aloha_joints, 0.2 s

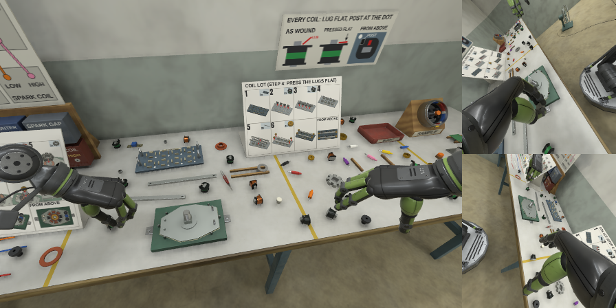R joints 63 80 -51 123 109 -69 -27, 362 -250 1015, 1 0 -100, 38 93 1, 96, tips 15 -12 123, 21 106 124, 4 106 125, -13 107 122, -28 104 102. L joints 18 89 -23 119 114 -61 -50, 341 303 939, -1 0 -100, -30 95 1, 6, tips 15 -36 125, 23 -52 125, 6 -62 125, -10 -43 56, -22 -42 51. Torso joints 406. Base. Head 6 41. Camera 105 8 1383, 75 7 -66, 10 -100 0
[0.312, 1.546, -0.398, 2.085, 1.993, -1.065, -0.876, 0.06, 0.015, -0.036, 0.125, 0.023, -0.052, 0.125, 0.006, -0.062, 0.125, -0.010, -0.043, 0.056, -0.022, -0.042, 0.051, 1.107, 1.397, -0.895, 2.152, 1.904, -1.202, -0.475, 1.00, 0.015, -0.012, 0.123, 0.021, 0.106, 0.124, 0.004, 0.106, 0.125, -0.013, 0.107, 0.122, -0.028, 0.104, 0.102, 0.406, 0.000, 0.000, 0.000, 0.098, 0.719]

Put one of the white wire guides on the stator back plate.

[0.501, 1.248, -0.454, 2.064, 1.756, -1.252, -0.683, 0.00, 0.015, -0.049, 0.121, 0.023, -0.049, 0.123, 0.006, -0.052, 0.121, -0.010, -0.042, 0.056, -0.021, -0.041, 0.052, 1.105, 1.398, -0.896, 2.151, 1.905, -1.200, -0.478, 1.00, 0.015, -0.012, 0.123, 0.021, 0.106, 0.124, 0.004, 0.106, 0.125, -0.013, 0.107, 0.122, -0.028, 0.104, 0.102, 0.406, 0.000, 0.000, 0.000, 0.101, 0.718]
